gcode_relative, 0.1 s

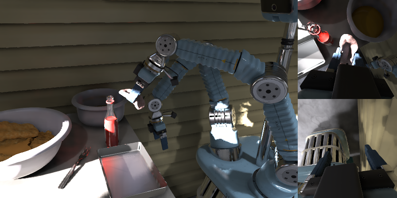R 361 -268 565, -21 1 -98, 0 -100 -1, 94. L 555 -82 900, 42 -32 -85, -60 -80 1, 34. Camera 784 690 1206, -32 -87 -37, -94 34 1

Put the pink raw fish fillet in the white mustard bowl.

T2 G91 G1 X6.3 Y-13.8 Z-0.6 A-1.3 B-1.2 C0.0 S33.1
